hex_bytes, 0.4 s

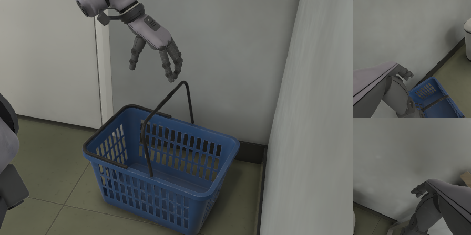R -40 350 105, 0 100 0, 93 0 -37, 96, tips 15 -12 123, 26 105 124, 5 106 125, -16 106 122, -40 102 103. L -38 532 946, 1 100 2, -93 0 38, 96, tips 15 10 124, 26 -103 125, 5 -104 125, -16 -104 122, -39 -100 104. Base. Camera 1070, 3 58 81, 100 -4 0

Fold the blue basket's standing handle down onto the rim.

8008008008008008000008008008008008008008008008008008008008008008005D87F2B0F82A63088D45780274C8047F686F8048008B37FF8178B8800811866826800800800
